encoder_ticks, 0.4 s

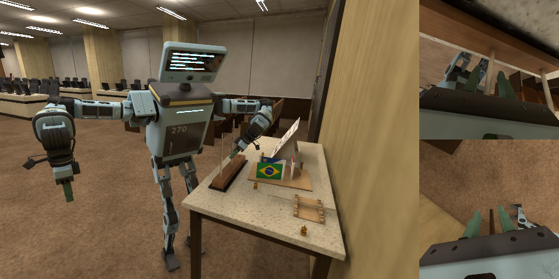R joints 54 100 -41 99 -83 79 91, 357 -599 160, 0 0 -100, -100 -4 0, 38. L joints 116 62 -111 125 118 -68 -87, 301 198 118, -44 -39 -81, 67 -74 0, 38. Torso joints 440. Base. Camera 1129 -535 568, -78 54 -31, 56 83 2
2666,3187,1578,3178,1104,2949,3078,38,3371,2749,781,3466,3395,1276,1060,38,440,0,0,2048

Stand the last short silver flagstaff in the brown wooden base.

2665,3185,1578,3176,1103,2950,3077,38,3422,2728,791,3370,3407,1199,1012,38,441,0,0,2048
